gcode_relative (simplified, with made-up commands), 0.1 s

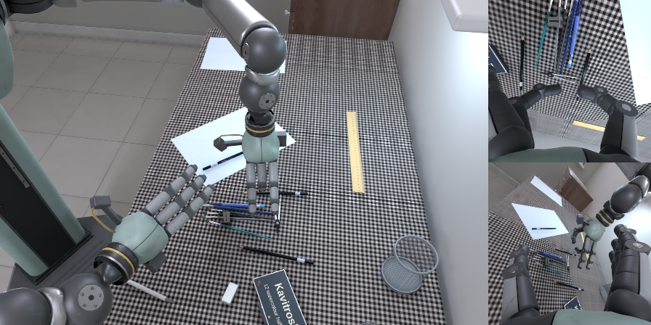R 517 146 217, -23 95 -19, 63 30 71, 126, tips 0 -75 145, 23 74 147, 0 74 147, -23 74 147. L 570 348 101, 8 -6 -99, -62 78 -10, 22, tips 0 20 129, 23 -102 129, 0 -19 130, -23 -102 129. Camera 859 -85 758, -40 52 -76, 80 60 -1

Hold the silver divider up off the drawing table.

T1 G91 G1 X-1.7 Y4.7 Z-0.7 A2.4 B1.6 C-0.2 S126.1
T2 G91 G1 X7.0 Y-3.8 Z-4.4 A0.0 B1.8 C7.5 S21.8
